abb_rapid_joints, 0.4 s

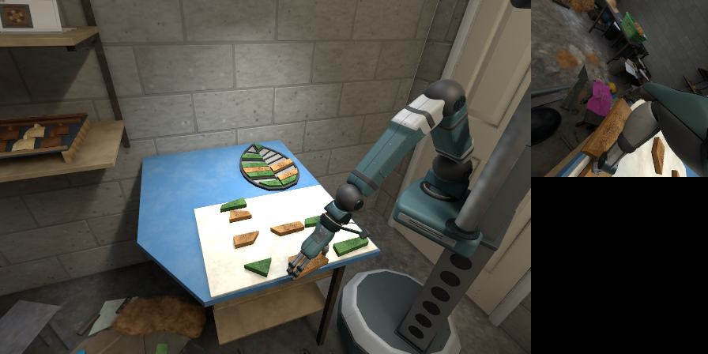R joints -75 33 106 3 -13, 203 577 63, 13 0 -99, 8 100 1, 96, tips 15 -19 119, 22 112 121, 5 108 124. Torso joints 567. Base. Camera -89 1036 711, 61 -57 -54, -67 -74 2
MoveAbsJ [-75.4,33.3,105.7,2.8,-12.6], vmax, fine, tool0;
g_MoveTo 96.0;
Set_thumb [15.1,-19.4,118.5];
Set_index [21.9,112.2,121.1];
Set_middle [4.7,108.4,123.6];
Set_torso [566.8];
Set_base [0.0,0.0,0.0];

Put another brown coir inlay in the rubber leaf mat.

MoveAbsJ [-75.3,33.2,105.9,2.7,-12.6], vmax, fine, tool0;
Set_thumb [14.0,-14.9,120.1];
Set_index [21.3,101.3,124.9];
Set_middle [4.8,107.2,123.7];
Set_base [0.0,0.0,-12.9];
